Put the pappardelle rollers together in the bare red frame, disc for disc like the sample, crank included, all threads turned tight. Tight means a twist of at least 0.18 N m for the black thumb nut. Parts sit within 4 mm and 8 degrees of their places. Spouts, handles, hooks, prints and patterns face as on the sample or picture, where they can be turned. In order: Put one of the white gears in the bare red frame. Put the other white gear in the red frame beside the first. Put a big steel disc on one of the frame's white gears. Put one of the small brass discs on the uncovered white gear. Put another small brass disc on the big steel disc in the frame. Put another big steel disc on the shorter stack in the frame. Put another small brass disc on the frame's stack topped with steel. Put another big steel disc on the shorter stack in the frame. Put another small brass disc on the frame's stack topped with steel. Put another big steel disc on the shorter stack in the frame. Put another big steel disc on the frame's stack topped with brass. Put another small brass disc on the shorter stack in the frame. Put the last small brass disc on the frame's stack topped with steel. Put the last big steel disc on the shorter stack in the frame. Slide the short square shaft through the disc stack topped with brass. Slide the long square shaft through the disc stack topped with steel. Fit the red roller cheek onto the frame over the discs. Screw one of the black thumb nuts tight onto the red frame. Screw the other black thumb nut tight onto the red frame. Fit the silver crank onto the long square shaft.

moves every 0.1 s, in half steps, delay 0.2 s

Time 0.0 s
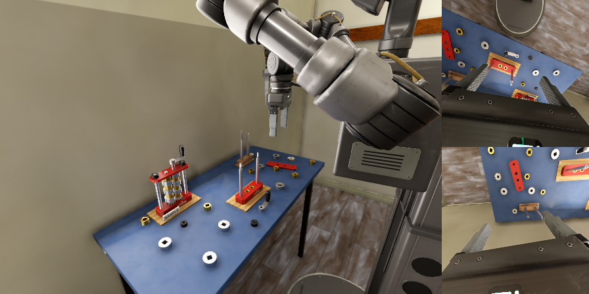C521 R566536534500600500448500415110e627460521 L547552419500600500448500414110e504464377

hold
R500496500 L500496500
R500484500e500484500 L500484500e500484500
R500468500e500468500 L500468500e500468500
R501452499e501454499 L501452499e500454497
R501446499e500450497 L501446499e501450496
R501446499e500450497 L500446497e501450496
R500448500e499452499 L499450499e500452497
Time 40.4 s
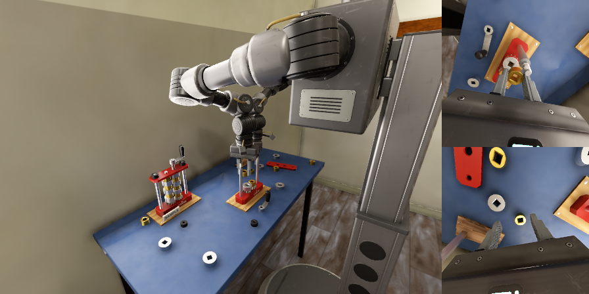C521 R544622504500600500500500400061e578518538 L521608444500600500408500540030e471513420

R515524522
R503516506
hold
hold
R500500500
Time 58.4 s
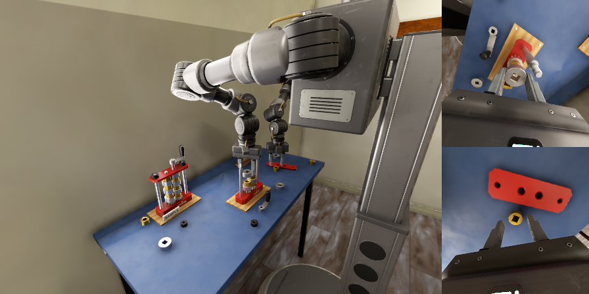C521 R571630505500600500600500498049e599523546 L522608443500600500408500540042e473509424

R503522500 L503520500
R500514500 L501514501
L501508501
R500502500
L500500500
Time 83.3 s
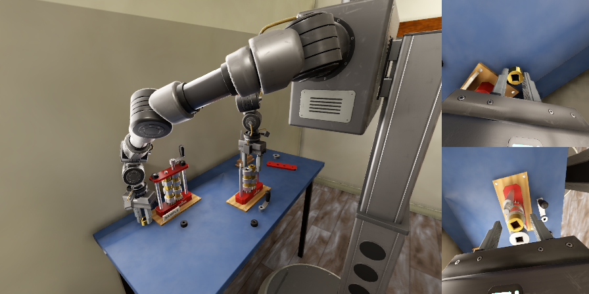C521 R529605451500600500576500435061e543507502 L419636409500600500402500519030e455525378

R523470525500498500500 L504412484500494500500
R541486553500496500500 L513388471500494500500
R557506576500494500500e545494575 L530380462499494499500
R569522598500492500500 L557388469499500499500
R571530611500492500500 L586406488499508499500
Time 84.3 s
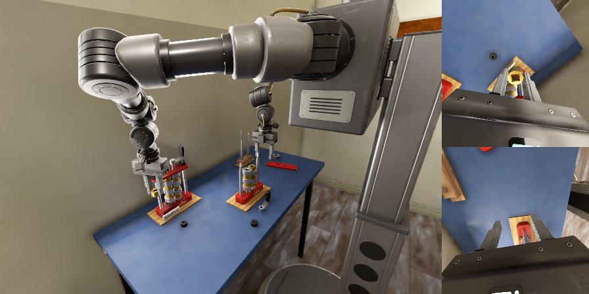C521 R551606486500600500581500442061e572505537 L443598405499600500404499527030e448494355

R563536623500492500500e636522560 L620466556500530497500
R563536623500492500500 L619466560499530499500
R563536623501492501500e630518534 L619466563499530499500
R563538623501492501500e617518522 L618470565499532499500
R561538621501494499500e599512514 L616470566500532500500
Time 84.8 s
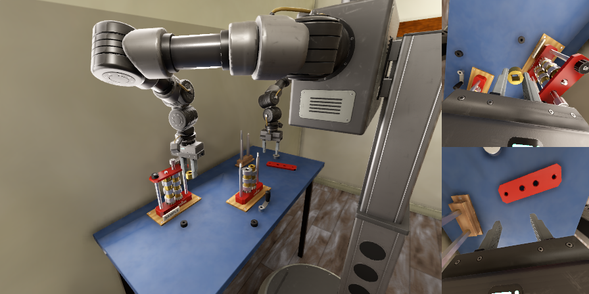C521 R565615514500600499585500447061e599508550 L470590417499600500412500548030e448491369

R556536610501494499500e575506508 L618474565501534499500
R544538588501494501500e547506503 L619478563501534499500
R529534557e525512499 L619488557499534499500
R511526527 L615500553500534500500
R504518507 L602520544500530500500
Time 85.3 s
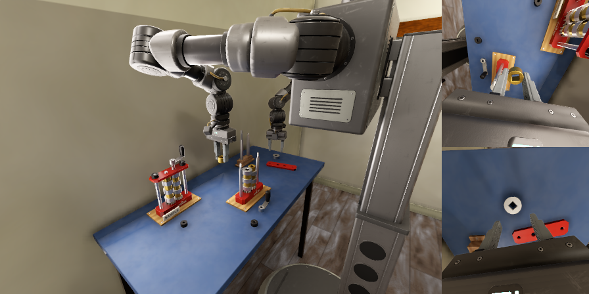C521 R580624542500600500587500451061e621511553 L500583433500600500429500571030e456488401

L576540530501522499500
L546548516501514499500
L519538507
L504522501500502500500
hold
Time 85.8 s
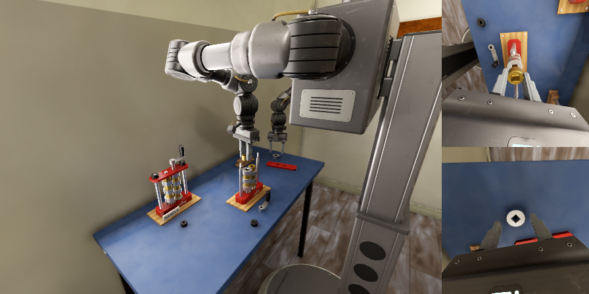C521 R582628546500600500588500452061e623513553 L522589443500600500446500584030e471495423

hold
R500500500
hold
L499500499
hold
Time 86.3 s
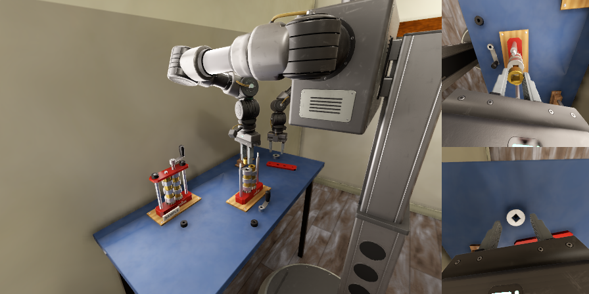C521 R581628546500600500588500452061e623513553 L522592443500600500447500585030e472497424

hold
hold
R501512499 L500512500
R501526499 L501524501
R501532499 L501532501e503520503
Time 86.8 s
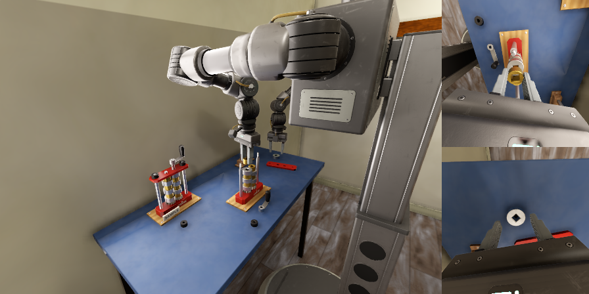C521 R581628546500600500588500452061e622513553 L522592443500600500447500585030e471497424

R500530500 L501528501
R500522500 L501522501
R499514499 L504514501
L501508501
R501502499
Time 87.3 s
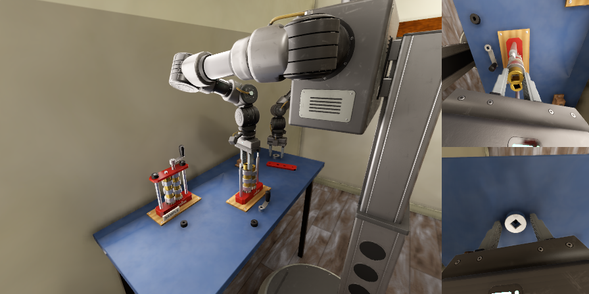C521 R581635546500600500588500452061e621518552 L523599443500600499447500585030e472502424

hold
L501500499
hold
hold
R500498500500500500471 L500500500500500500514
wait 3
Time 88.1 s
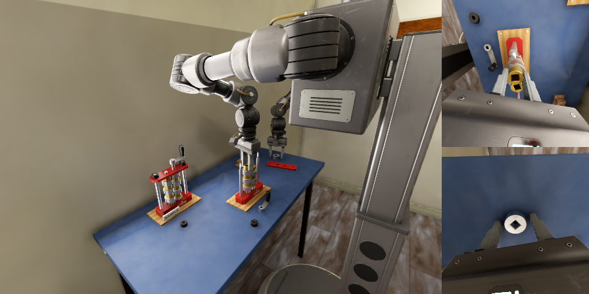C521 R581636545500600500588500452061e620518552 L523600443500600500447500585030e473503425

hold
hold
R500492500 L500492500
R499476499 L499476499
R490454485500502500500 L494456492500496500500
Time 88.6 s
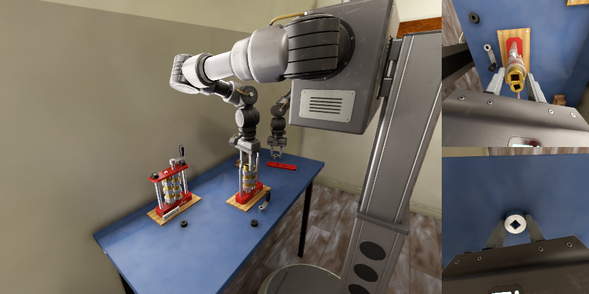C521 R581636545500600500588500452042e620518552 L523600443500600500447500585044e473503425

R475434460500504500500 L487440479500490500500
R457424432500508500500e468464505 L468444458500480500500
R445426410499512499500e446468502 L444462439501472499500
R439432398499514499500e426478494 L422494429500468500500
R435434394499514499500e413482487 L405524432500470500500
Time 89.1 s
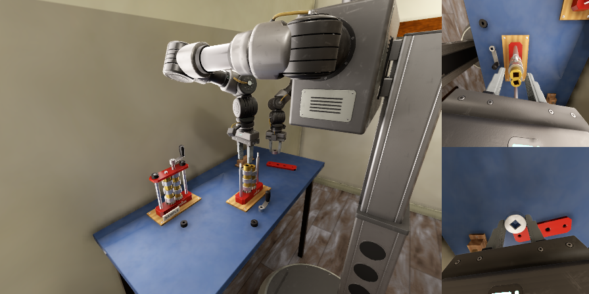C521 R576622536499600500586501448042e620512553 L519588438500600500439500580044e469495421

R436436396500514500500e403482480 L401550442500476500500
R439436398500516500500e399476476 L398564448500480500500
R440436397500516500500 L400570449500482500500
R439434396499516499500 L398572448500482500500
R438436394499514499500 L399570446500482500500e481534394
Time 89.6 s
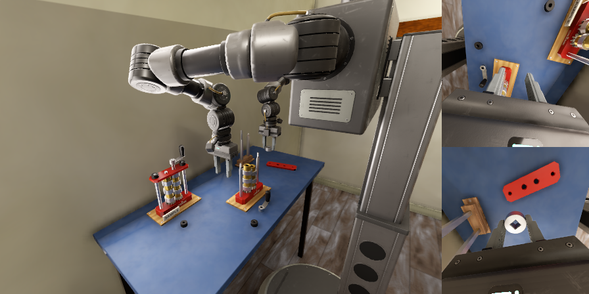C521 R560606511500600500578500438042e598506550 L495598423500600500423500564044e453499394

R438438394499514499500 L398570445500480500500e489528404
R438440394500514500500e383444426 L399568446501478501500e496528417
R438442394500516500500e386432414 L401570445501478501500
R440446391500516500500e397440408 L415568453501482501500
R444452390500516500500 L437564465499488501500
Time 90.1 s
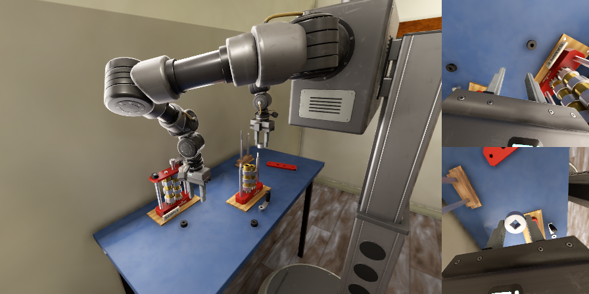C521 R544591485500600500570500429042e570498536 L470615410501600500413501550044e449508368

R449466391500516500500 L463550481499494501500
R457484394499516501500e429474400 L483534495
R469512410499514501500e444490414 L497516500501498501500
R481538438499510501500e463520435 L501506501
R492548465
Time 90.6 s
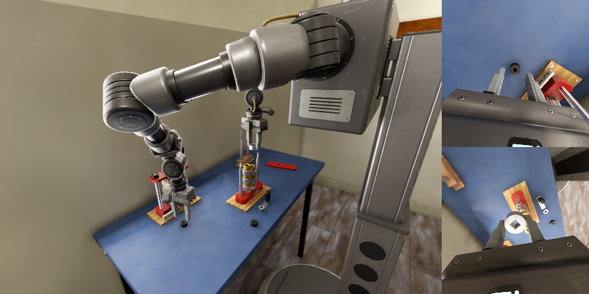C521 R531583458500600500559500420042e547488512 L458628404500600499410501543044e450515361

R497540489500502500500
R500522500
R501508501
hold
hold
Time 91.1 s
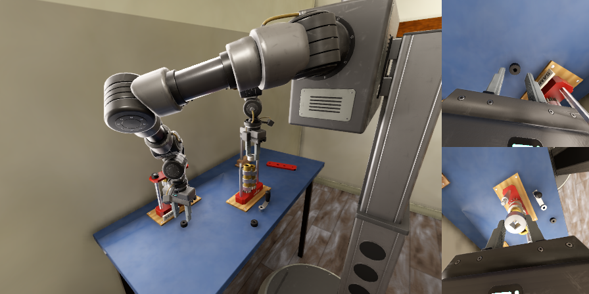C521 R530592451500600500557500418042e542493503 L458629404500600500410500543044e450515361

hold
hold
hold
hold
R500512500
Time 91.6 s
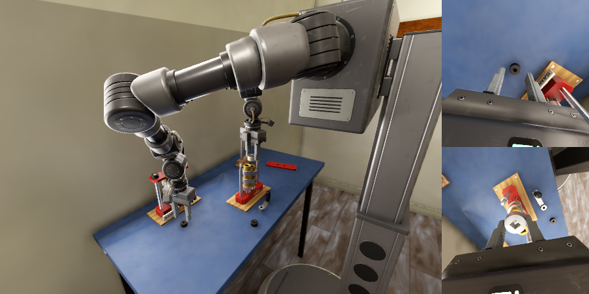C521 R530592451500600500557500418042e542494503 L458629404500600500410500543044e450515361

R500524500 L501500499
R500532500
R500528500
R500522500
R499514499
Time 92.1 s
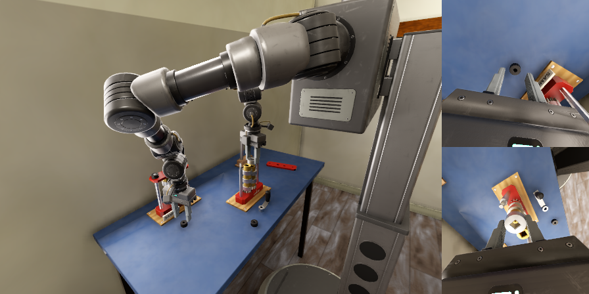C521 R529597451500600500557500418042e542497502 L458629403500600500410500543044e450515361

R499508499
hold
R500502500
hold
hold
R500502500497500500512
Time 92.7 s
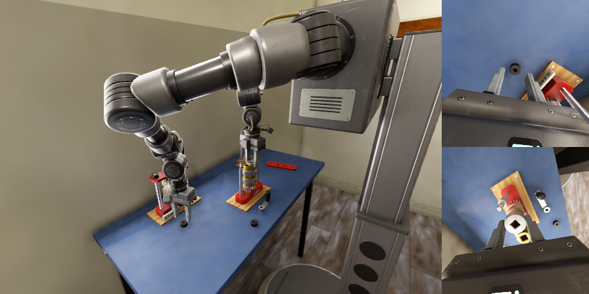C521 R529599451500600501557500418042e542500502 L458629403500600500410500543044e450515361

hold
hold
hold
R501490499
R501472499
R502450513501492501500
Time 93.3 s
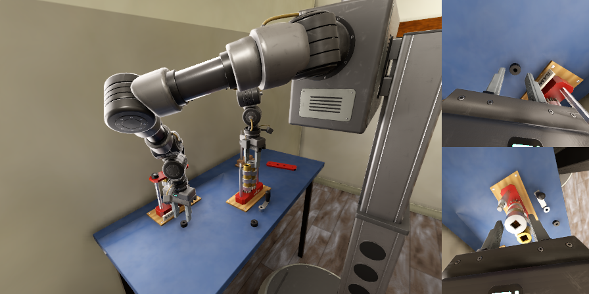C521 R529600451500600499557500418054e542501503 L458629404500600500410500543044e450515361

R505430535501480501500
R510424568501462499500e531418554
R513434597500444500500
R515452621500430500500
R515468630500424500500
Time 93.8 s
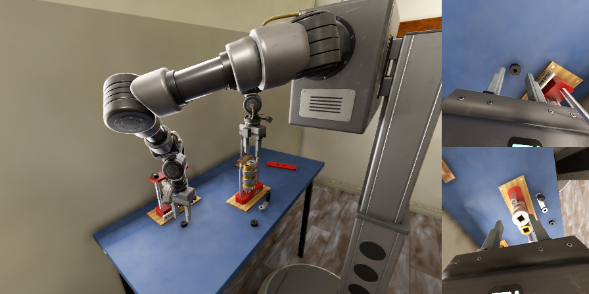C521 R530587457500600500567500426054e545489509 L458629403500600500410500543044e450515361

R515480633500424500500
R514488634500426500500
R517490634501426499500e584470565
R519488634501426499500
R517488634500426500500
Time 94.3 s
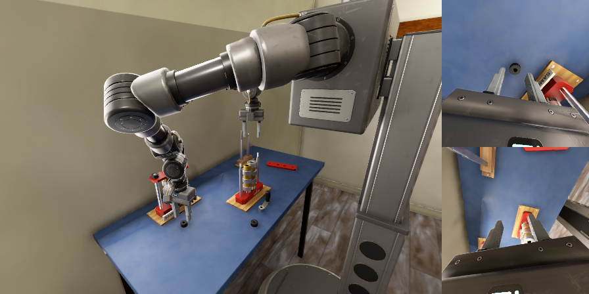C521 R534579489500600499598500479054e565478531 L458629404500600500410500543044e450515361

R515490635501422501500
R508502631501420501500e560502535
R498514625501420501500e542516526
R493532603500428500500e522534518
R491548574500444500500e507550513
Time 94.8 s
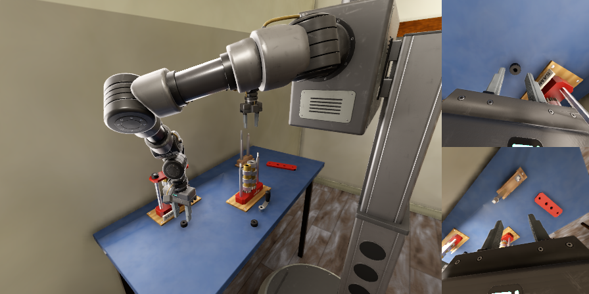C521 R537577522500600500590500543054e584474543 L458629404500600500410500543044e450515361

R493550543503464500500e499546507
R496538518
R497522503
R500508497500500500500
hold
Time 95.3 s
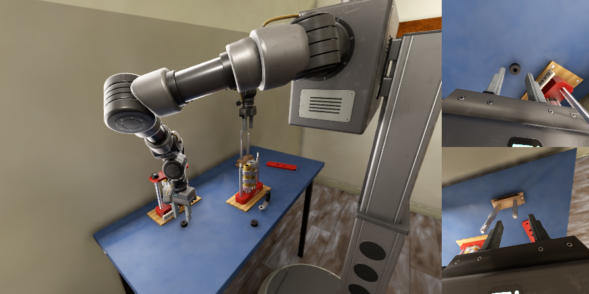C521 R536587539500600500566500576054e587483546 L458629404500600500410500543044e450515361

hold
R500500500
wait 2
R501512499500500500485
R501526499
R501534499
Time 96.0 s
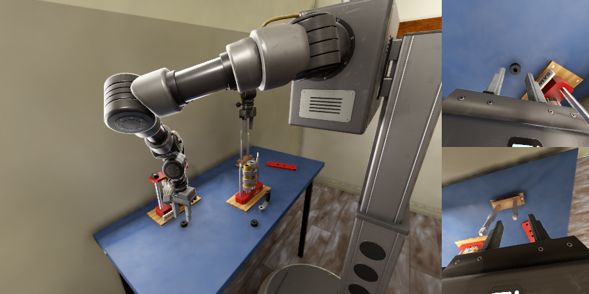C521 R536588539500600500566500576054e586484546 L458629404500600500410500543044e450515361

R500532500
R500524500
R500514500
hold
hold
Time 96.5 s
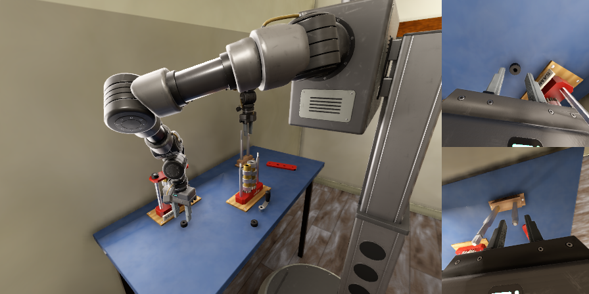C521 R536595539501600500566500575039e585489546 L458629404500600500410500543044e450515361

R500500500
hold
hold
R500500500500500500461
hold
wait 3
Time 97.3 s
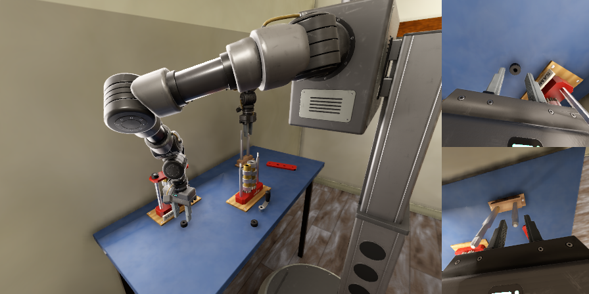C521 R536595539500600500566500576030e585489546 L458629403500600500410500543044e450515361

hold
R500490500
R500476500
R499458499
R501444496
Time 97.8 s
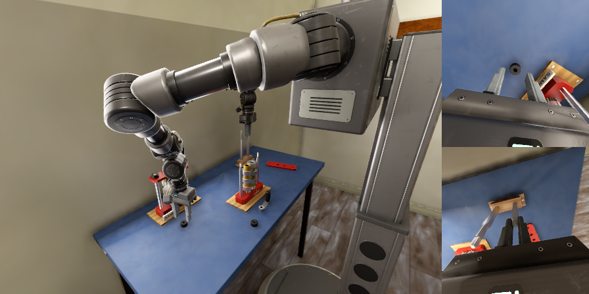C521 R536595539501600500565500576012e585489546 L458629404500600500410500543044e450515361

R499436477
R496434444
R489438410e478454482
R487444389e464460474
R485446376e454464467
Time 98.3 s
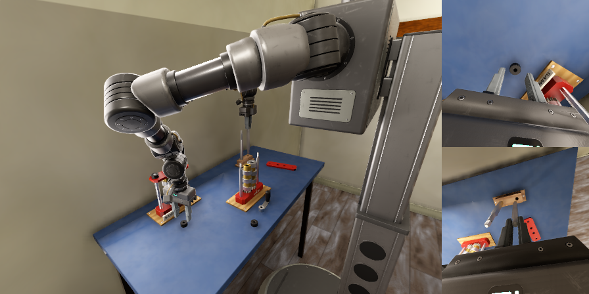C521 R536582534500600500566500575012e586481546 L458629404500600500410500543044e450515361

R485446370e447464461
R483446369499500501500e441462452
R482448370e436462442
R481446369e434460435
R481444369e433458426
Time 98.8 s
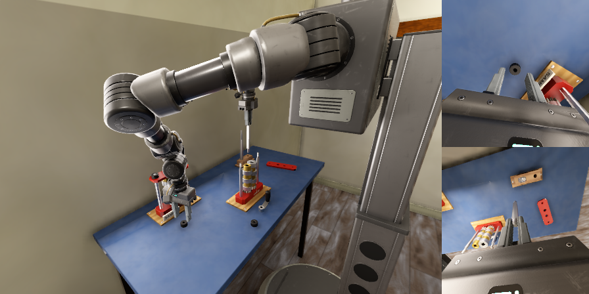C521 R532569504500600500566500575012e575471537 L458629404500600500410500543044e450515361

R482446368e434460418
R483450369e437464413
R483458369e439470407
R484466372
R484478383
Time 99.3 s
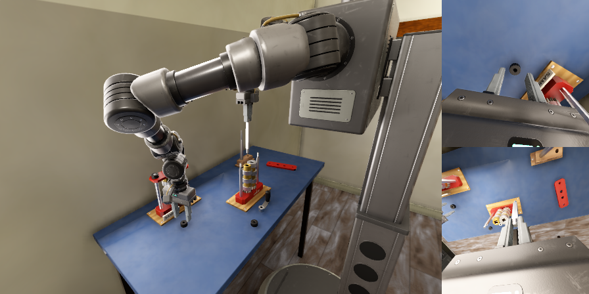C521 R527555469500600500566500575012e555459513 L458629403500600500410500543044e450515361

R487492400
R491504431
R496512466
R498512490
hold
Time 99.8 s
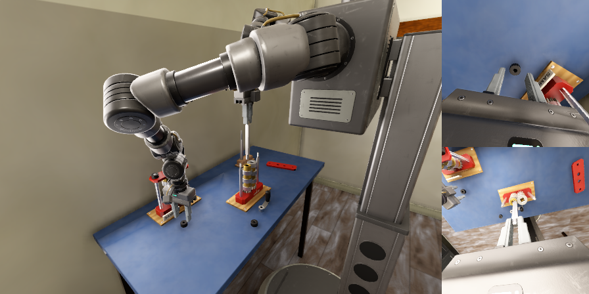C521 R523552445500600500566500576012e546459497 L458629403500600500410500543044e450515361

hold
hold
hold
hold
hold
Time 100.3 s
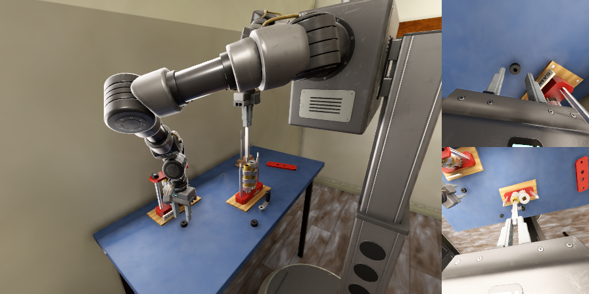C521 R523554444500600500566500575012e545460496 L458629403500600500410500543044e450515361

hold
hold
R500500500
R500504500
R500508500
R501512501
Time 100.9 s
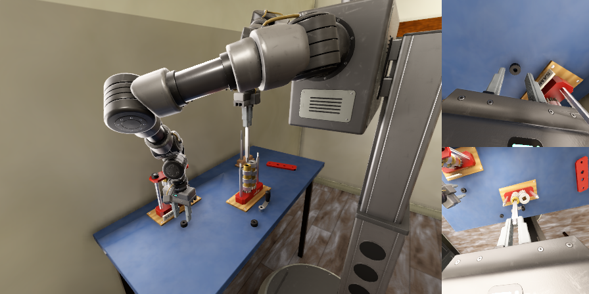C521 R523554444500600500566500575012e545460496 L458629403500600500410500543044e450515361

R501518501
R500526500
R501530499
R501530499
R500530500
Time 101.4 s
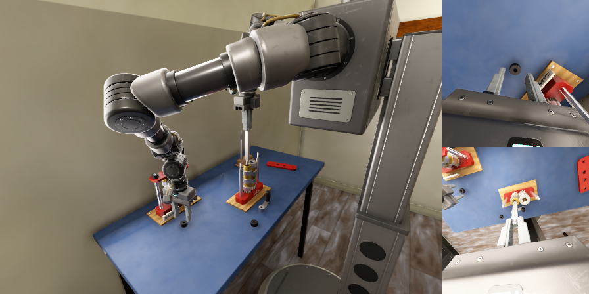C521 R523558444500600500566500576012e544463496 L458629404500600500410500543044e450515361

R500532500
R500532500
R501530501
R501530499
R501530499e493518490
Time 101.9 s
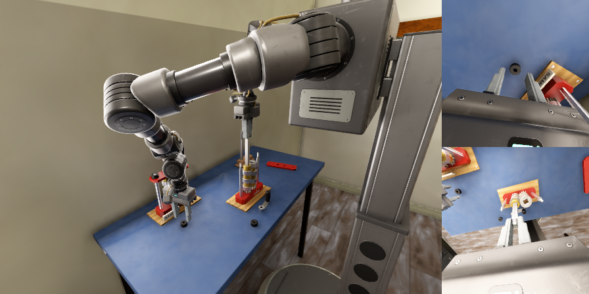C521 R523566444500600500566500576012e541470495 L458629403500600500410500543044e450515361

R500530500
R501528501
R501530501
R501532501
R500530500
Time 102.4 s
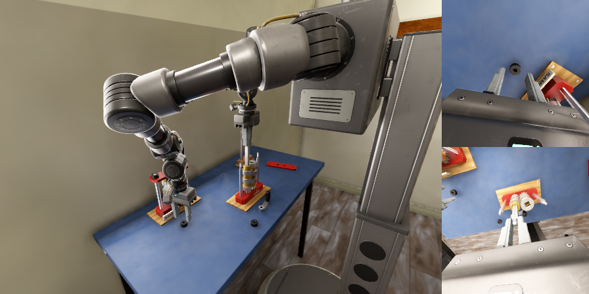C521 R523574444500600500566500576012e540475495 L458629403500600500410500543044e450515361

R501530499
R501530499
R501530499
R500530500
R501532501
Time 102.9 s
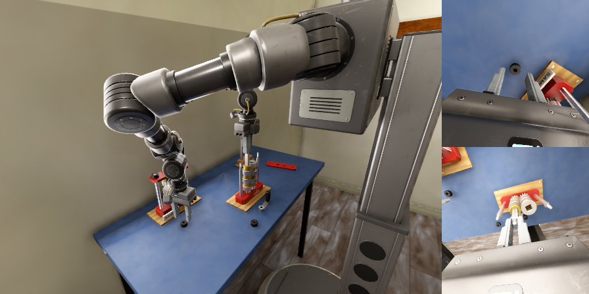C521 R523582444499600500565500576012e538482494 L458629403500600500410500543044e450515361

R501532501
R501530499e499534501
R501530499e500546506
R500528500
R501522501
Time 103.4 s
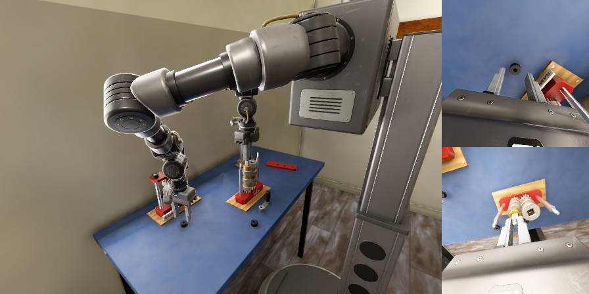C521 R523591444500600500566500576012e538489494 L458629404500600500410500543044e450515361

R503520500
hold
hold
R501512501
R501506501499498499500
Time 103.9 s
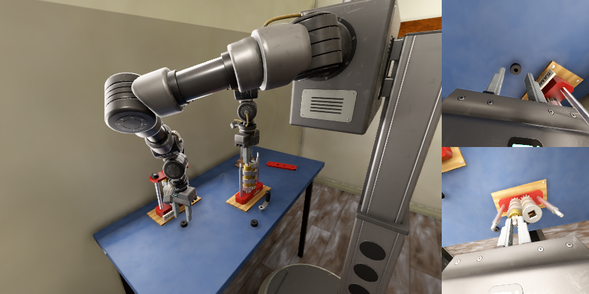C521 R523593444499600500566500575012e538493494 L458629403500600500410500543044e450515361

R501502501499494499500
R503498500500490500500
R501500499500488500500
R501500499500490500500
R500502500499502499500
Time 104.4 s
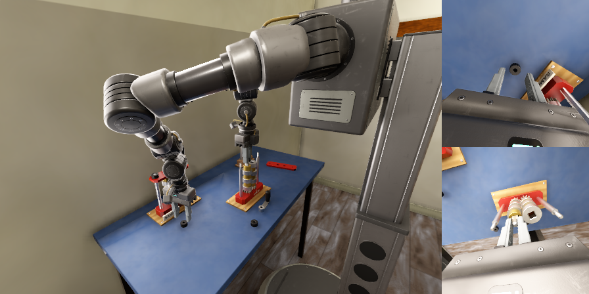C521 R523593444500600500563500578012e538493495 L458629404500600500410500543044e450516361

R501502501499514499500
R501504501500522500500
R501502499500520500500
R501502499500506500500
R501502499500490500500
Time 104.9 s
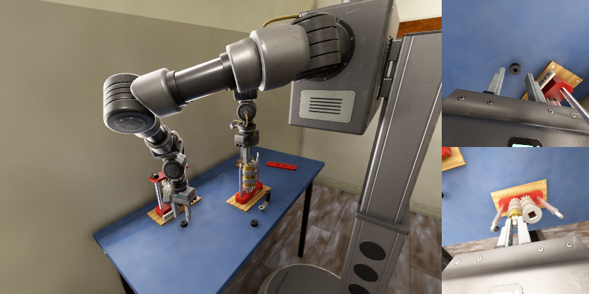C521 R523593444500600500566500575012e538494495 L458629403500600500410500543044e450515361

R500504500500482500500
R500502500499484499500
R500502500499498499500
R500502500500512500500
R500504500
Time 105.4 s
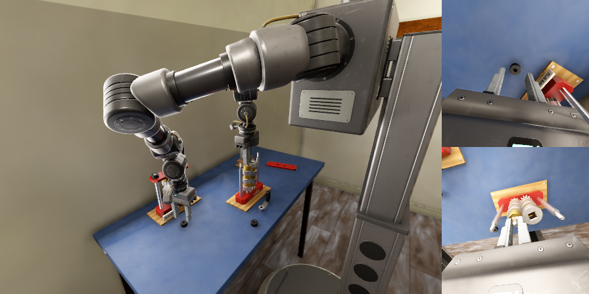C521 R523594444500600500563500578012e538494494 L458629403500600500410500543044e450515361

R500504500500502500500
R501504501500496500500
hold
hold
hold
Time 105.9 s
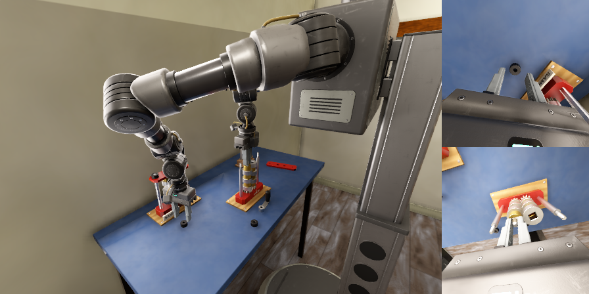C521 R523595444500600500565500576012e538496494 L458629403500600500410500543044e450515361

R501500499500500500527
hold
hold
hold
hold
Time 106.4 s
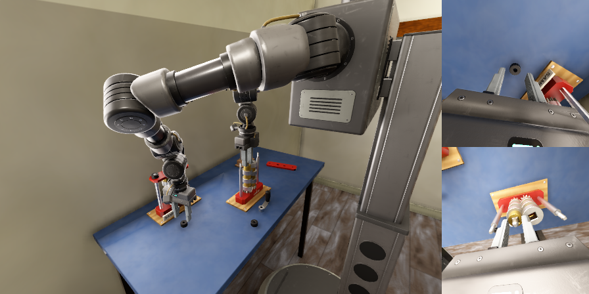C521 R523595444500600500565500576035e538496494 L458629403500600500410500543044e450515361

hold
R500492500
R500474500
R500460511
R500452533
R502458568
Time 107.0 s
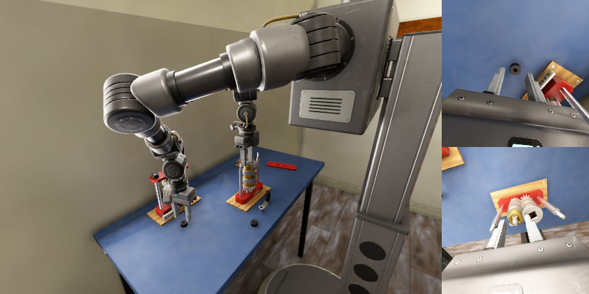C521 R523593444500600500565500576039e538494495 L458629403500600500410500543044e450515361

R503468605
R502478629e556466595
R503480640
R503478640
R504478636
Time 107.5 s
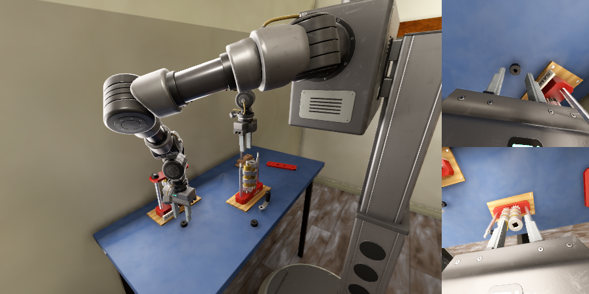C521 R523584466500600500565500576039e550483515 L458629404500600500410500543044e450516361

R503478637
R503480640
R501480641e567476555
R503480637e559476542
R502484623e549482533
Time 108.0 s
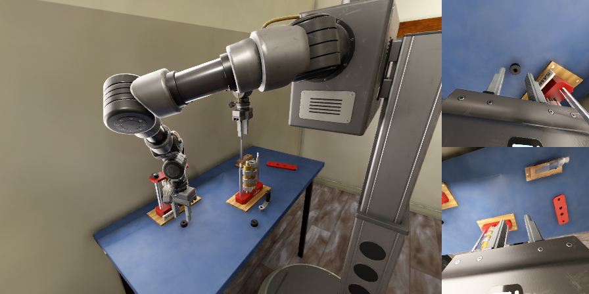C521 R524579497500600499565500576039e565479531 L458629403500600500410500543044e450516361

R503492602
R502502568
R500512533
R499514510
R500508500
